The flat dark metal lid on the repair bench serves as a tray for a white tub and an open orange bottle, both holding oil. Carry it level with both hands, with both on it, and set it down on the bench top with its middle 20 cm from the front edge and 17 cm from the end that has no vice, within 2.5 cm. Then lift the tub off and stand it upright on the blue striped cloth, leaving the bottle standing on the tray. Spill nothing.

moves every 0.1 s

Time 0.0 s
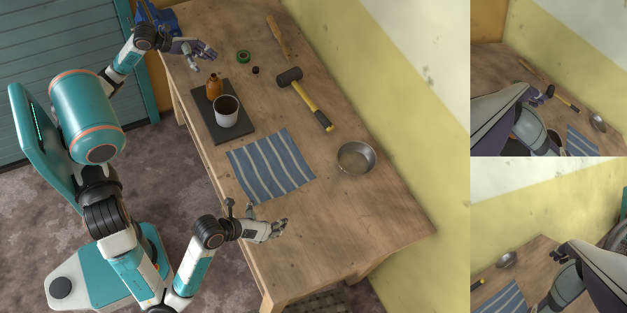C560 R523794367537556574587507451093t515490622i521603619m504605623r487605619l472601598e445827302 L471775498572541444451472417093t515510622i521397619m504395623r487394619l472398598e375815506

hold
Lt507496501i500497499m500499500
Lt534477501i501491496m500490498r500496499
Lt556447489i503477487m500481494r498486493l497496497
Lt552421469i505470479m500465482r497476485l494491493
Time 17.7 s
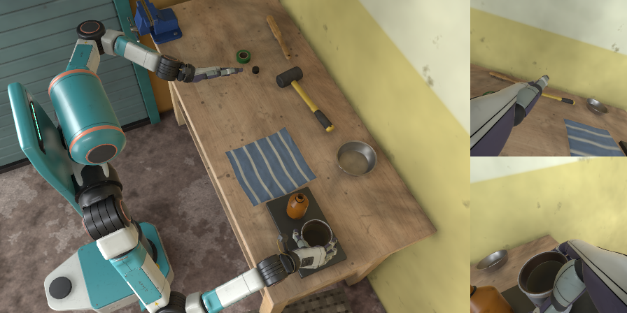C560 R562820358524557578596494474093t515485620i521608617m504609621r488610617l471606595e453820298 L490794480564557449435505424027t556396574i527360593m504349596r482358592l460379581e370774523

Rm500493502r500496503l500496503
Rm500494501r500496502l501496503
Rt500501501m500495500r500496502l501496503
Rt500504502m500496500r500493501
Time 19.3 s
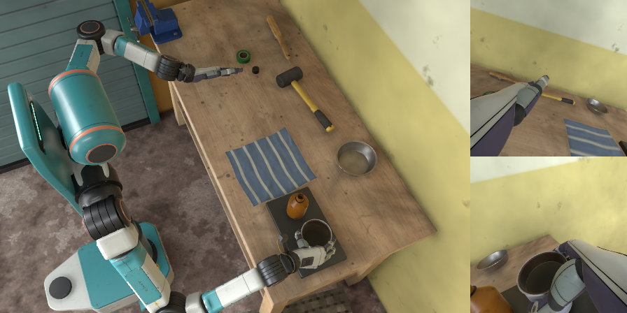C560 R562820358524557578597495474088t515497623i521605618m504595623r487596620l472595602e453820298 L490794480564557449435505425027t556396574i527360593m504349596r482358592l460379581e370774523

hold
hold
hold
R499498500
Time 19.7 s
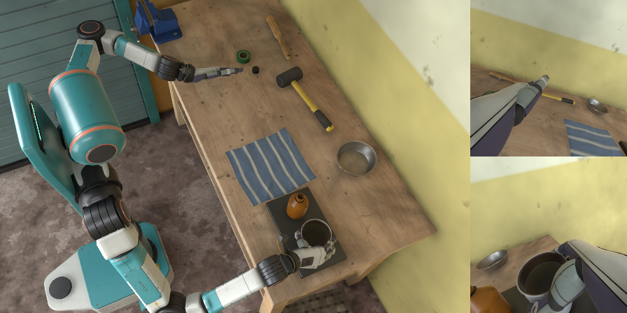C560 R562820358524557578597495474089t515496623i521606618m504594623r487595620l472595602e453820298 L490794480564557449435505424027t556396574i527360593m504349596r482358592l460379581e370774523

R499495500
R500491500
R500488500
R500489499t504520501
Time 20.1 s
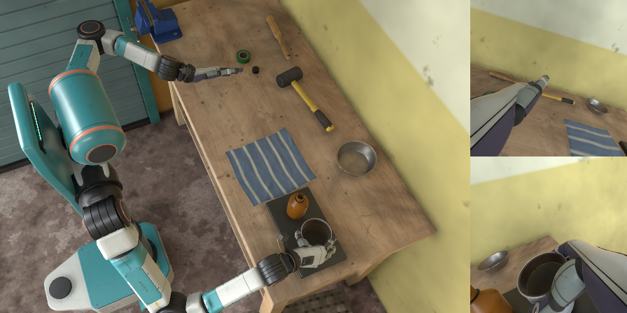C560 R562818358524557578597495474089t513495622i521605618m504594623r487595620l472595602e454819298 L490794480564557449435505424027t556396574i527360593m504349596r482358592l460379581e370774523

R500492499
hold
R499498500
hold
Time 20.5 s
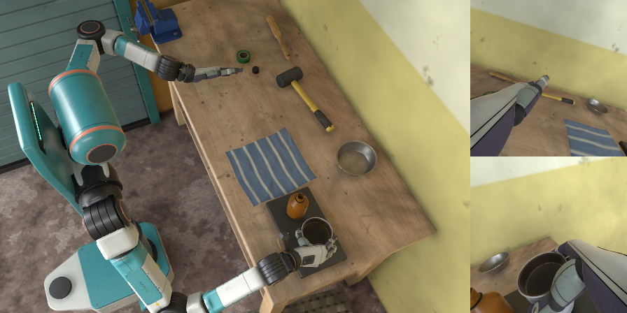C560 R562815358524557578597495474089t514495622i521605618m504594623r487595620l472595602e454818298 L490794480564557449435505424027t556396574i527360593m504349596r482358592l460379581e370774523

hold
hold
R496498500t504520501i499492502m500495500
R492498500
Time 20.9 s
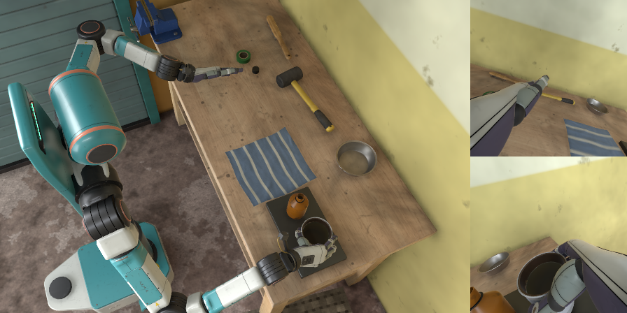C560 R561815358524557578597495474089t514495622i521605618m504594623r487595620l472595602e454818297 L490794480564557449435505424027t556396574i527360593m504349596r482358592l460379581e370774523

R486497500
R480497500
R473497501
R466496503
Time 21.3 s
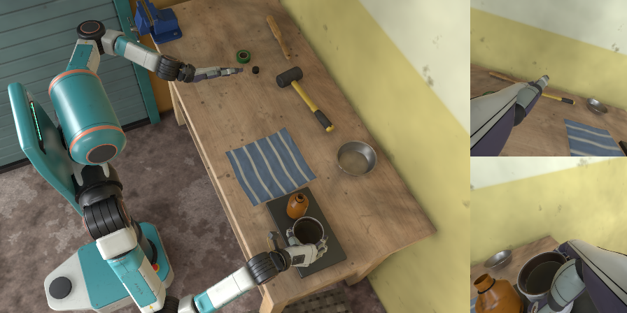C560 R553814358524557578596494474088t515496623i520604619m503594623r487595620l472595602e447820295 L490794480564557449435505425027t556396574i527360593m504349596r482358592l460379581e370774523

R460496507
R457496512
R458496519
R461496526500501500500
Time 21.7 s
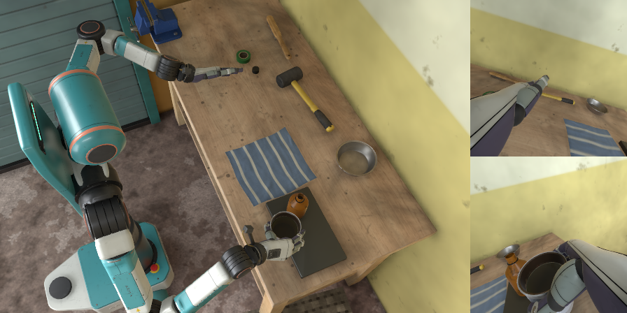C560 R535813363525557578596494474088t515496623i520604618m503594623r487595620l472595602e436825294 L490794480564557449435505425027t556396574i527360593m504349596r482358592l460379581e370774523

R465497533500502500500t501519501i500495502m501493500
R470499538500503501500
R476499541500504501500
R481499543500504500500
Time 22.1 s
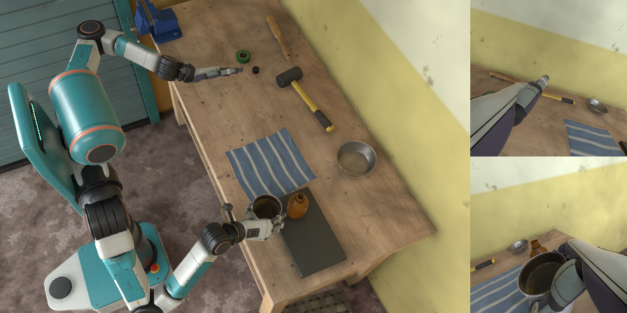C560 R522813378528558577595495469089t514496622i520606618m504594623r487595620l472595602e433833304 L490794480564557449435505424027t556396574i527360593m504349596r482358592l460379581e370774523

R486500545500504500500
R490501546500504500500
R495502547500505500500
R500504547500505500500
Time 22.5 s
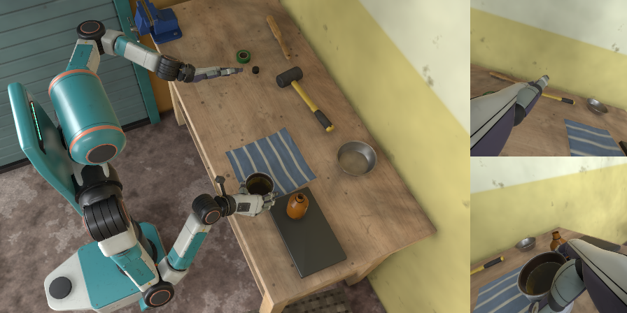C560 R518814399534558574592495462089t514496622i520606618m504594623r487595620l472595602e436842325 L490794480564557449435505424027t556396574i527360593m504349596r482358592l460379581e370774523

R507505546500504500500e511507546
R512506544501503500500e512503542
R515506541500503500500e515499534
R515506538500502500500e521494521
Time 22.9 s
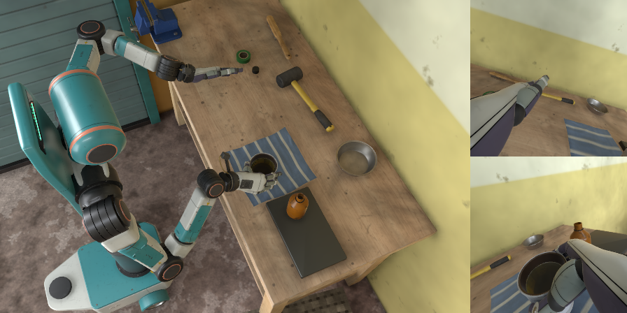C560 R523817418538558572590495457089t514496622i520606618m504594623r487595620l472595602e442843344 L490794480564557449435505424027t556396574i527360593m504349596r482358592l460379581e370774523

R512508530e522492508
R510512521e517493501
R506513512e507497498
R502512504t504519501e499500497
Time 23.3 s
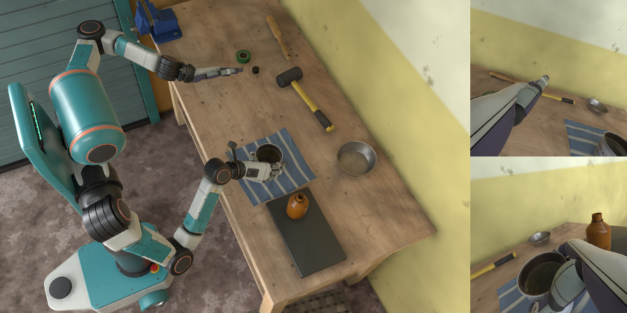C560 R527822429539557572590495456089t514496622i520606618m504594623r487595620l472595602e448841346 L490794480564557449435505424027t556396574i527360593m504349596r482358592l460379581e370774523

R499509500e497502497
R499505499e498501498
R500502499500501500500e499500499
hold
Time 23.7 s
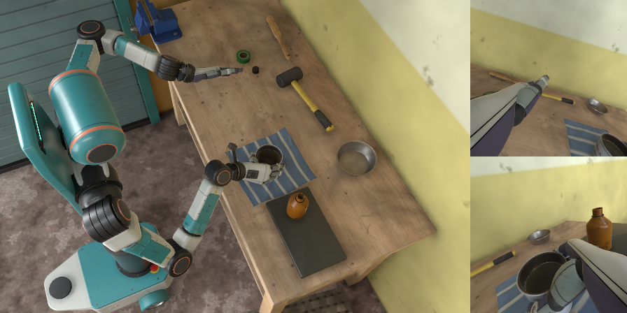C560 R527824429539557572590495456089t516496623i520606618m504594623r487595620l472595602e447841345 L490794480564557449435505425027t556396574i527360593m504349596r482358592l460379581e370774523

Rt500519501i501493502m499494500
hold
hold
hold
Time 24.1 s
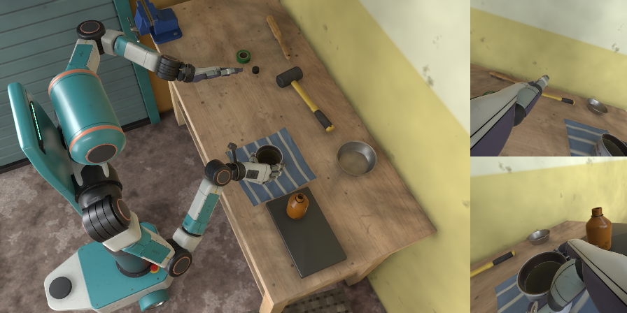C560 R527825429539557572589495455088t516496623i520604618m504594623r487595620l472595602e447841345 L490794480564557449435505424027t556396574i527360593m504349596r482358592l460379581e370774523

hold
hold
Rt499519501i501496502
Rt499515501i501497501m500494500
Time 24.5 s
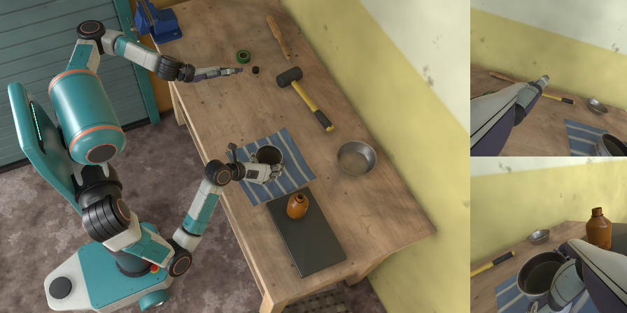C560 R527825429539557572589495455088t516496623i520605618m504594623r487595620l472595602e447841345 L490794480564557449435505424027t556396574i527360593m504349596r482358592l460379581e370774523

Rt500506501i500498501m500498500
Rt501500500i500498500m500501500
Rt501500500i500501499r500501500l500501500
Rt501500500i500502499m500501500r500502500
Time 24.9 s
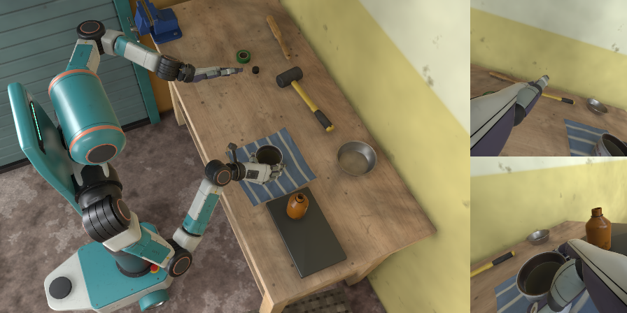C560 R527825429539557572589495455092t516494622i520607618m504595623r487595620l472595602e447841345 L490794480564557449435505425027t556396574i527360593m504349596r482358592l460379581e370774523

Rt500500501i500500499m500502500l500502499
R499500500t500498500i500501499m500503500r500503500l500503499
Rt500493498i500504497m500508500r500508500l500506497
Rt499490496i500509494m500514497r500513497l500508495
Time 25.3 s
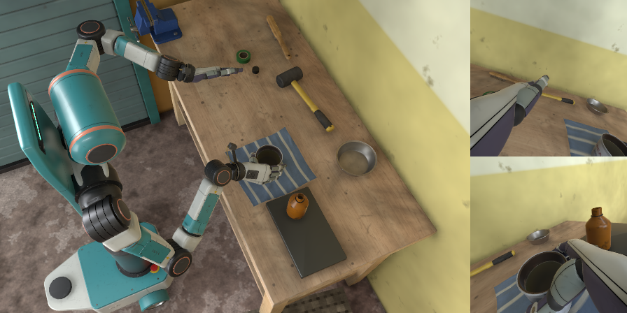C560 R527825429539557572589495455093t516492622i521609616m504599623r487599620l472598600e447841345 L490794480564557449435505425027t556396574i527360593m504349596r482358592l460379581e370774523

Rt500488495i500511493m500514495r501513495l500512492
Rt499490495i501509493m500512494
Rt499494497i501505497m500508495r500507496
Rt497497498i500501499r500506497l500504497
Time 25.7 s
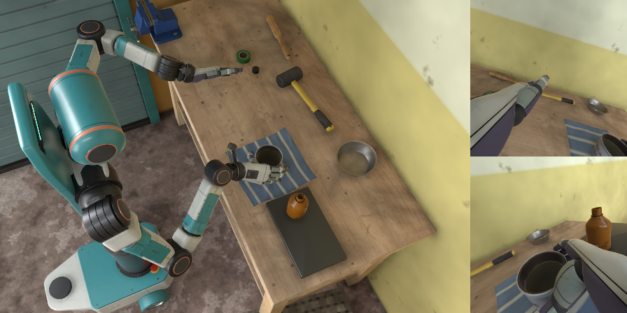C560 R527825429539557572589495455093t515479617i521620608m504615617r488613615l472610593e447841345 L490794480564557449435505425027t556396574i527360593m504349596r482358592l460379581e370774523

Rt500499499i500498501
Ri500497502
Ri500497502
Ri500497502
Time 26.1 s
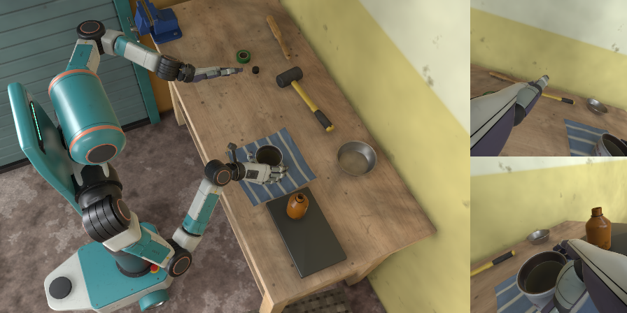C560 R527825429539557572589495455093t515478616i521617610m504617616r488617613l472612591e447841345 L490794480564557449435505424027t556396574i527360593m504349596r482358592l460379581e370774523

Ri500498502
hold
R499497497
R497494494
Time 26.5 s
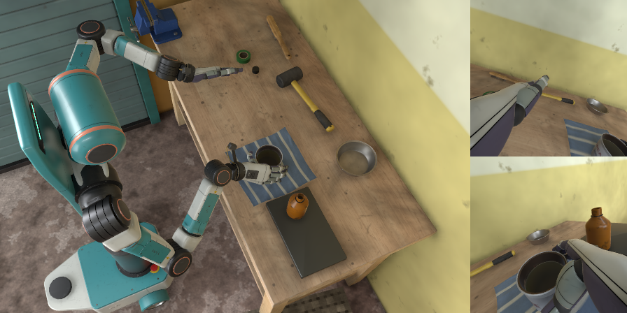C560 R527824428539557572589495455093t515478616i521615612m504617616r488617613l472612591e447841345 L490794480564557449435505424027t556396574i527360593m504349596r482358592l460379581e370774523

R495490489
R492485485
R489477482
R487470480
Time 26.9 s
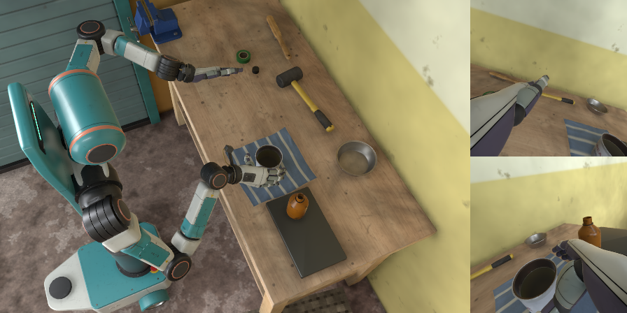C560 R524818422539557572589495455093t515478616i521615612m504617616r488617613l472612591e447841342 L490794480564557449435505425027t556396574i527360593m504349596r482358592l460379581e370774523

R486463484e513494497
R486457489e520491506
R488455493e524489514
R489457496e525488519
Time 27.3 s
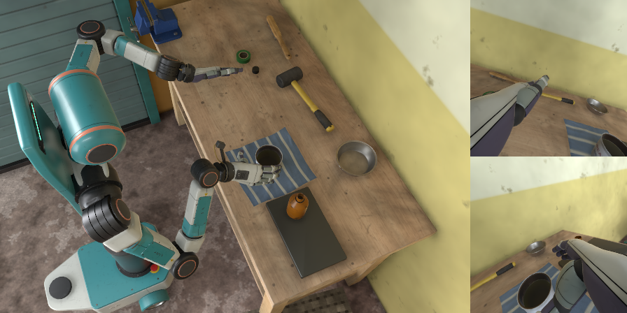C560 R518800417539557572589495455093t515478616i521615612m504617616r488617613l472612591e455837344 L490794480564557449435505425027t556396574i527360593m504349596r482358592l460379581e370774523

R491464498e522488519
R492471499e518488516
R495480499e513491511
R497488499
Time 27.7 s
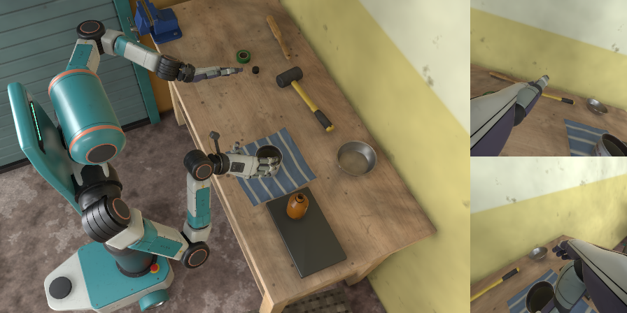C560 R514787416539557572589495455093t515478616i521615612m504617616r488617613l472612591e463832351 L490794480564557449435505424027t556396574i527360593m504349596r482358592l460379581e369774523

R498494499
hold
R500500500
hold
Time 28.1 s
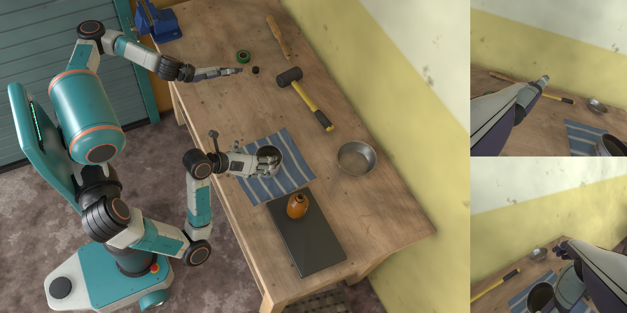C560 R514786416539557572589495455093t515478616i521615612m504617616r488617613l472612591e464832352 L490794480564557449435505424027t556396574i527360593m504349596r482358592l460379581e370774523

R500500500
hold
hold
hold
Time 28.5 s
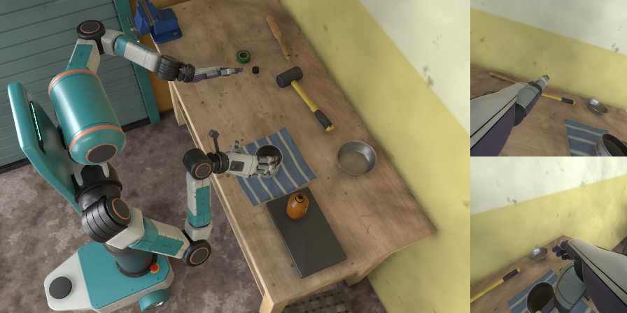C560 R514786416539557572589495455093t515478616i521615612m504617616r488617613l472612591e464832352 L490794480564557449435505425027t556396574i527360593m504349596r482358592l460379581e370774523

hold
hold
hold
hold
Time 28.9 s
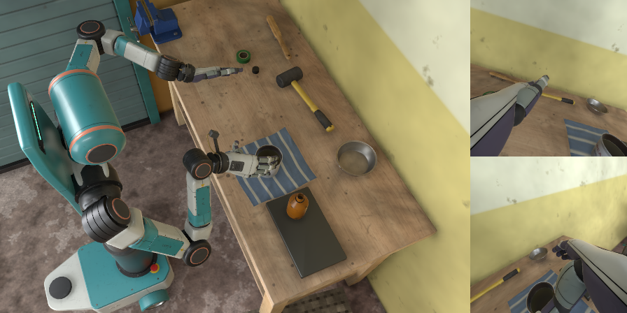C560 R514786416539557572589495455093t515478616i521615612m504617616r488617613l472612591e464832352 L490794480564557449435505425027t556396574i527360593m504349596r482358592l460379581e370774523

hold
hold
hold
hold
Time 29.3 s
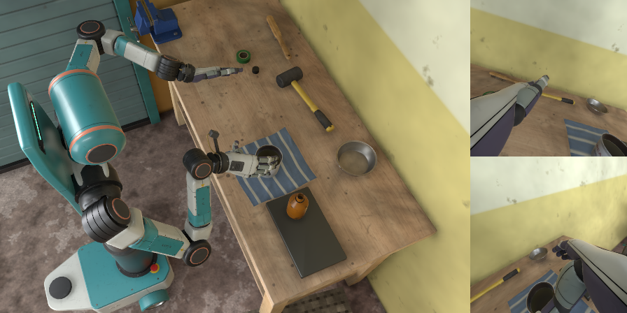C560 R514786416539557572589495455093t515478616i521615612m504617616r488617613l472612591e464832352 L490794480564557449435505424027t556396574i527360593m504349596r482358592l460379581e370774523

done
